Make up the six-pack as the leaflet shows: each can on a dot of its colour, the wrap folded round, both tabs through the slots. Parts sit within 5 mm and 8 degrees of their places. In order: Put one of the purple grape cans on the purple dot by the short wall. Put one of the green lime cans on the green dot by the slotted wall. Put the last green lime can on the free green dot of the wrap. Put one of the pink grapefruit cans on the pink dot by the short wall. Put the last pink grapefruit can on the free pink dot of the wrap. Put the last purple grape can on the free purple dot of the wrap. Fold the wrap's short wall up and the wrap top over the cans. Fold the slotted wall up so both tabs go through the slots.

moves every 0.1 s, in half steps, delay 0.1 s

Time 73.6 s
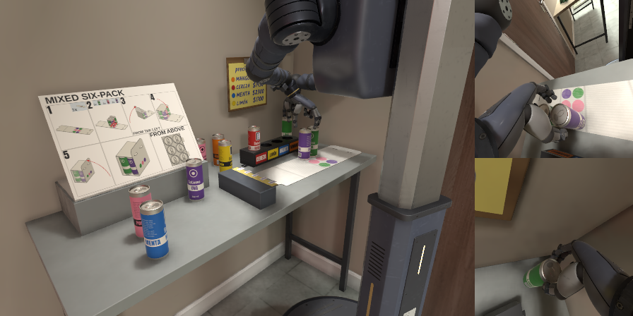C519 R564586625500600500500500600045t515515624i524576625m506575625r490542557l478541551e615530537 L572577557499600500405499532068t515495625i524413625m506412626r490458560l478460554e516516499

Rt503525495i498486497m500489497r499501499 L452468454i500499500r500501503l500500503e404490477
Rt502526495r500501499 L438476438r500500502l500500502e392496462
L430482428r500500502
L424488423r500500502
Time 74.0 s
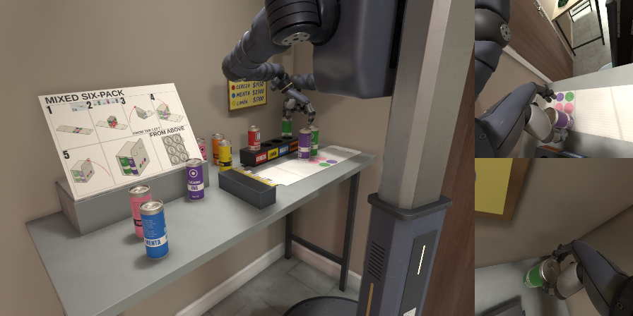C519 R564586625500600500500500600045t515515624i524576625m505575625r490543556l478542551e615530537 L560571545499600501405499532068t515495624i524412625m506412626r490459564l478460558e494515492

Rt502527494 L424492423r500500502l501500501
L424496423498502499500
Ri498485497 L424498423r500501501e422496430
Rt503528494m501488497 L424500423l500501501e427492425
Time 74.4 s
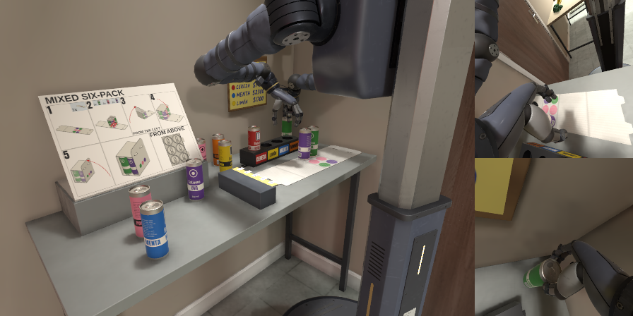C519 R564586625500600500500500600045t515515624i524576625m505575625r490543556l478542551e615530537 L543570528500600500405500532068t515495624i524412625m506412626r490459566l479460559e475515477

L423500426e432490421
L422502424
L424504423
L425504425
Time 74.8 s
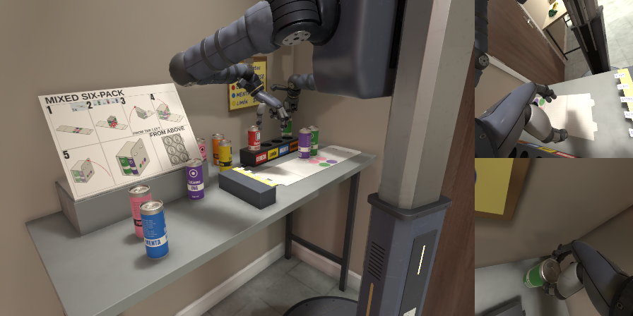C519 R564585625500600500500500600045t515515624i524576625m506575625r490543556l478542551e615530537 L527570512500600500405500532068t515495624i524412625m506412626r490460566l478461560e462513459

Rt502527494 L425504425
L425504425e462476410
L424506423e468474409
L425504425e474472407
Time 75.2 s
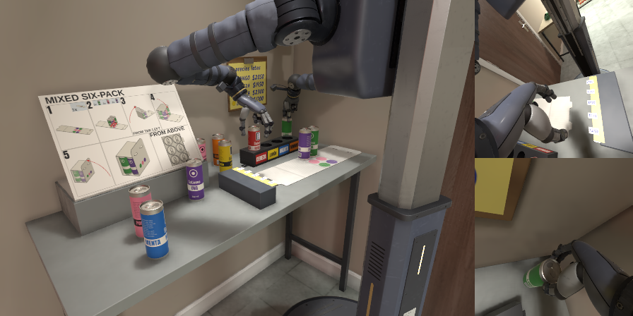C519 R564586625500600500500500600045t515515624i524576625m506575625r490543556l478542551e615530537 L510571496500600500405500532068t515495624i524412625m506412626r490460566l478461560e453509439

L425504425e481470410
L424506423
L424506423
L425506425
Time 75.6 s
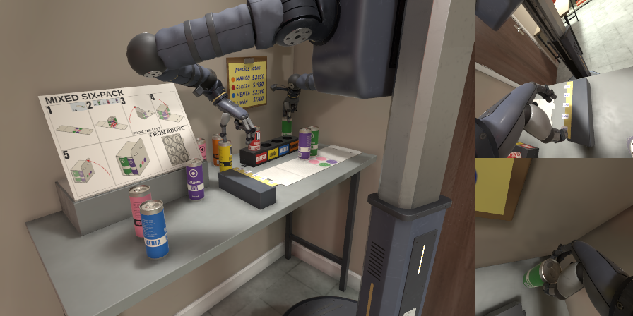C519 R564585624500600500500500600045t515515624i524576625m506575625r490543556l478542551e615530537 L494573479500600500405500532068t515495624i524412625m506412626r490460566l478461560e450502419

L427506425
L426506423
L424506423
L425506425
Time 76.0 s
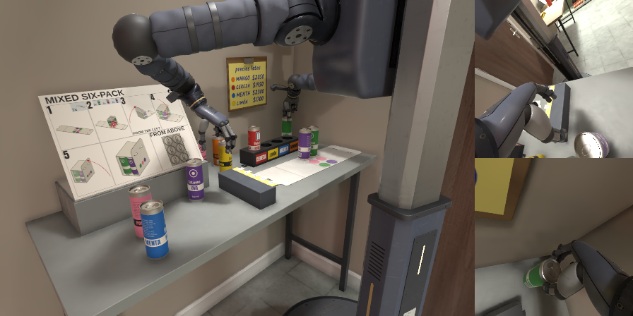C519 R564585624500600500500500600045t515515624i524576625m506575625r490543556l478542551e615530537 L478574463500600500405500532068t515495624i524412625m506412626r490460566l478461560e452495403

L427506425
L426506423
L426506421
L426504423
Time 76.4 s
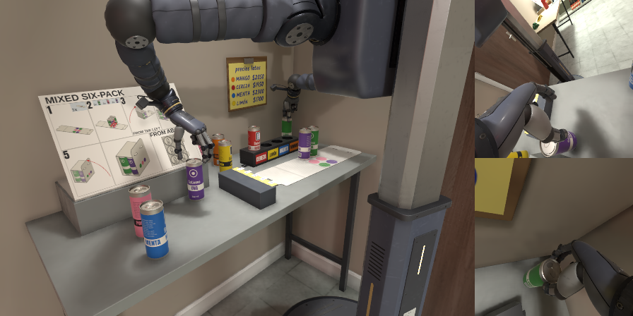C519 R564585624500600500500500600045t515515624i524576625m506575625r490543556l478542551e615530537 L462575446500600500405500532068t515495624i524412625m506412626r490460566l478461560e454487393

L428502422
L428502422
L429502424
L436502431
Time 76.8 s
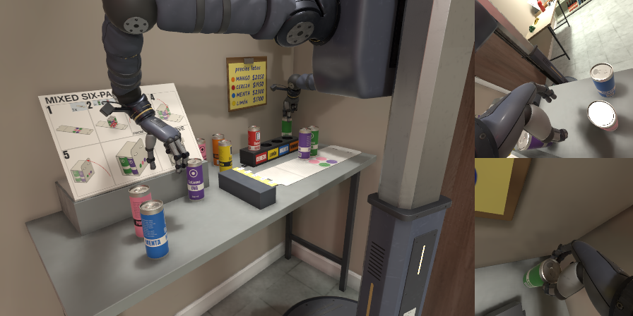C519 R564585624500600500500500600045t515515624i524576625m506575625r490543556l478542551e615530537 L447576430500600500405500532068t515495624i524412625m506412626r490460566l478461560e457482388

L447502441e505498486
L458504454
L470504468
L483504479
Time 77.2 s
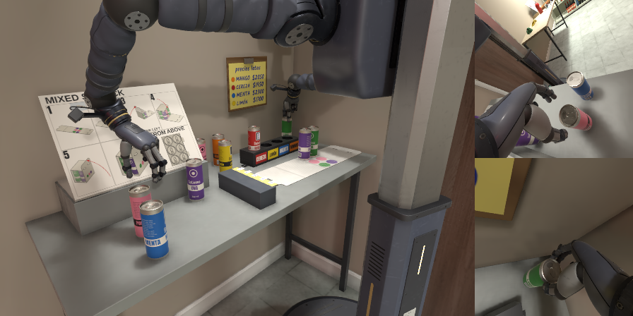C519 R564585624500600500500500600045t515515624i524576625m506575625r490543556l478542551e615530537 L437576419500600500405500532068t515495624i524412625m506412626r490460566l478461560e458482386

L490502492
L495502497
hold
hold
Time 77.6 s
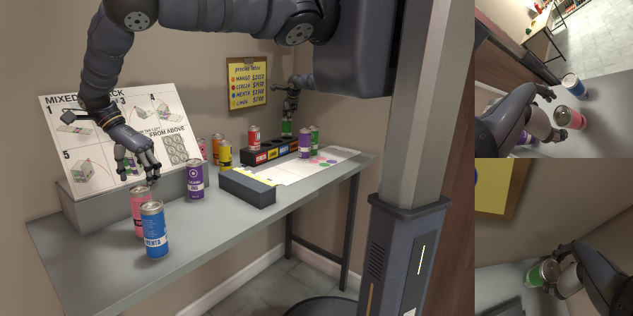C519 R564585624500600500500500600045t515515624i524576625m506575625r490543556l478542551e615530537 L436577417500600500405500533068t515495624i524412625m506412626r490460566l478461560e458482386

hold
L502516501t500492500i500509500m500508500
L502532501t500488500i500512500m500512500
L500540502t500489500i500512500m500512500
L500536500t500490500i500505500m500506500
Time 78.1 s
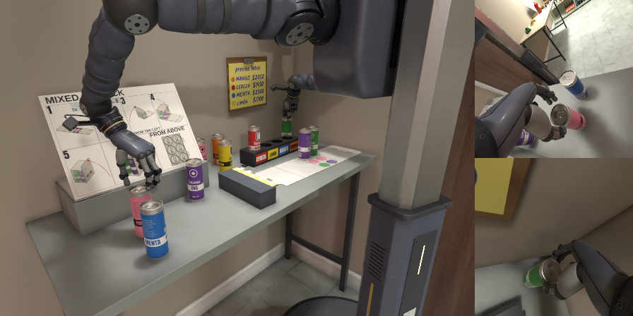C519 R564585624500600500500500600045t515515624i524576625m506575625r490543556l478542551e615530537 L436582418500600500405500532048t516485625i524422625m506422626r490460566l478461560e456485389

L500524502t499502500i500501500m500501500
L500512500t500489498i499506499m500506498r500500499l500499499
L500506500t501477495i499512498m500512496r500500497l501500497
L500502500t503467492i498517497m500516495l501499497
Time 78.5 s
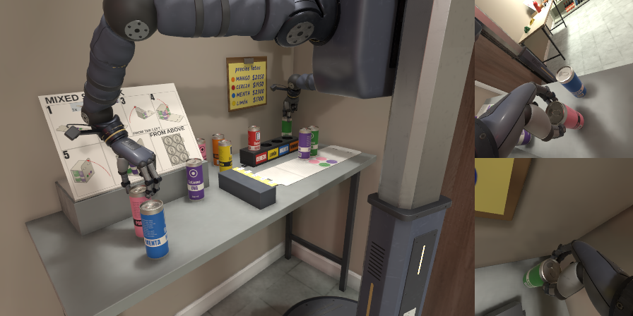C519 R564585624500600500500500600045t515515624i524576625m506575625r490543556l478542551e615530537 L436586418500600500405500533047t515485624i524423625m506423625r490460565l478461559e456486390

Rt503526495i498486498m499489497 Lt503468492r500500497
Lt503467491i498518496m499517495r500500497l501499497
L500498500
L502488501r500500497l500500498
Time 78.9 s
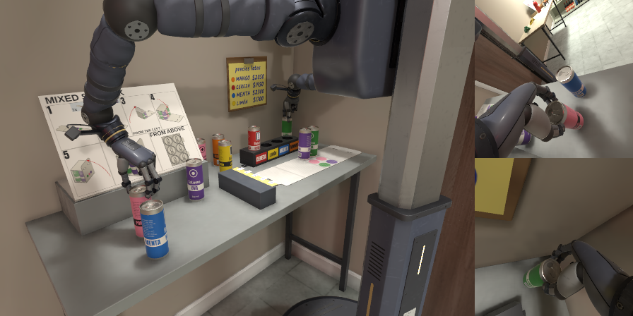C519 R564585624500600500500500600045t515515624i524576626m505575625r490543556l478542551e615530537 L436586418500600500405500533046t515484624i524424625m506424625r490460561l479460555e456486390

R500502500 L508478508t503469492i499517497m500516496r500500497l500500498
L524468525500498500500t503470493i499516497m500515496l500500498
L543464541500496500500t503472493i498515497m500514496r500499498l500499498
L561464560500492500500t502474494i498514497m500513496r500499498l500499498
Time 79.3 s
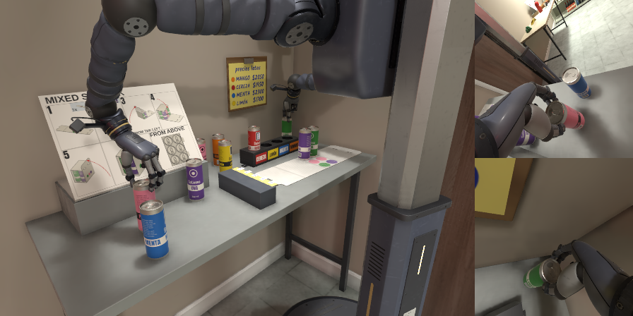C519 R564585624500600500500500600045t515515624i524576626m505575625r490543556l478542551e615530537 L441580422500600500405500531046t515484624i524424625m506424625r490460558l479460553e457483388

Rt502525495i499486497m501490497 L573462573500490500500t502476495i498513498m500512497
L581464582500488500500t502477495r499499499l500499499
L585468583502486500500i499512498
L590470584502486500500t501478496m501511497r500498499
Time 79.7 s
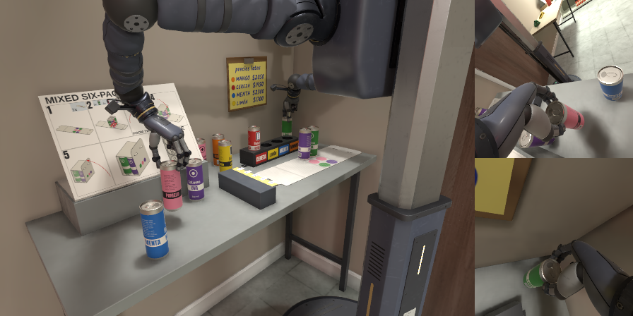C519 R564585624500600500500500600045t515515624i524576625m506575625r490543556l478542551e615530537 L457573439499600500403499523046t516484624i524424626m506424625r490459557l478458551e457483388

L590472584500488498500
L590474584500488498500t501477496i498513498m500512497r500498499
L590478584502486500500
L591480583502486500500t502475495
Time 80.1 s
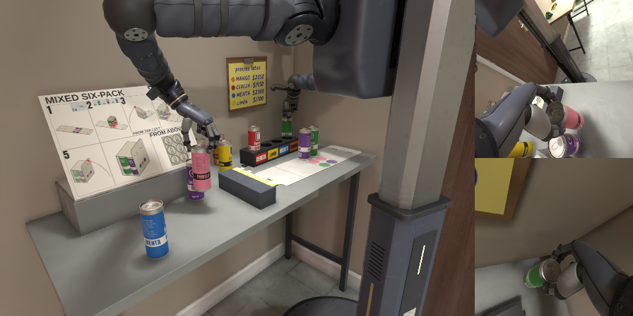C519 R564585624500600500500500600045t515515624i525576625m506575625r490543556l478542551e615530537 L477568457499600500401499514046t515485625i524424626m506424625r490457556l478458551e454487393

L593482583500484498500
L593484583500484500500
L595488580502484500500e486536571
L597490580502482500500e488532579
